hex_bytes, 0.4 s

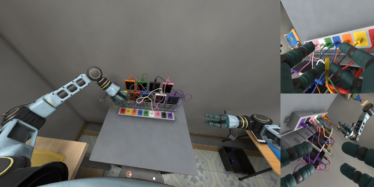R 353 474 236, -95 21 21, -29 -78 -55, 37, tips 19 -27 111, 19 27 111, -19 27 111, -19 -27 111. L -90 447 331, 61 77 -20, -65 62 44, 37, tips 19 26 131, 19 -26 131, -19 -10 130, -19 10 130. Base. Camera 623, 0 75 67, 100 0 0

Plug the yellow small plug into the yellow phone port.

800800800800800800AB38008008008008008008008008008008008006B397462768A924E4FACD800800800800800800800800800800800800800800800
